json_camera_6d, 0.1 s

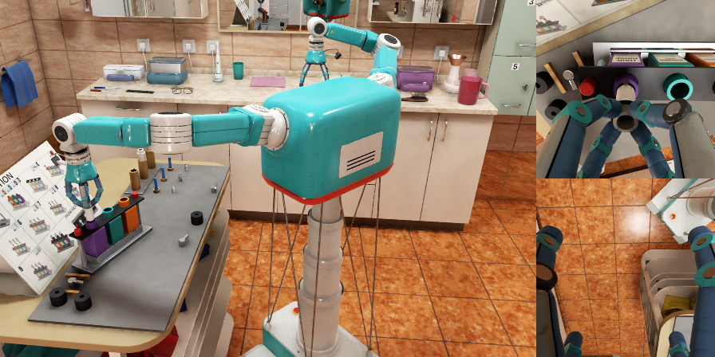R 189 -398 1932, 0 89 46, -78 29 -56, 126, tips 0 -73 123, 72 0 123, 0 72 123, -72 0 123. L -495 65 1296, 0 89 46, -30 -44 85, 14, tips 0 14 122, 13 0 123, 0 -14 122, -14 0 123. Base. Camera 868, 0 -88 -47
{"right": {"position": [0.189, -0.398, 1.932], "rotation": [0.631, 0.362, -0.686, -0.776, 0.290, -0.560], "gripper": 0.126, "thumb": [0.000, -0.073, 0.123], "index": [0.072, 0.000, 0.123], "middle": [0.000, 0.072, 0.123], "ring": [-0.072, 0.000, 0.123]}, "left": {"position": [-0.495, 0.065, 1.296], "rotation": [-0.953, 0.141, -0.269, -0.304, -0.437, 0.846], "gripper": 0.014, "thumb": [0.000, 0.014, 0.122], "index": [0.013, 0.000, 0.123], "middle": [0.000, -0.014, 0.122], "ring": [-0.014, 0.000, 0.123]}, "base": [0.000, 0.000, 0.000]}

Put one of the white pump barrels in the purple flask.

{"right": {"position": [0.189, -0.398, 1.932], "rotation": [0.631, 0.361, -0.687, -0.776, 0.291, -0.560], "gripper": 0.126, "thumb": [0.000, -0.073, 0.123], "index": [0.072, 0.000, 0.123], "middle": [0.000, 0.072, 0.123], "ring": [-0.072, 0.000, 0.123]}, "left": {"position": [-0.495, 0.073, 1.300], "rotation": [-0.953, 0.141, -0.269, -0.304, -0.437, 0.846], "gripper": 0.000, "thumb": [0.000, -0.005, 0.111], "index": [-0.014, 0.000, 0.104], "middle": [0.000, 0.012, 0.105], "ring": [0.013, 0.000, 0.105]}, "base": [0.000, 0.000, 0.000]}
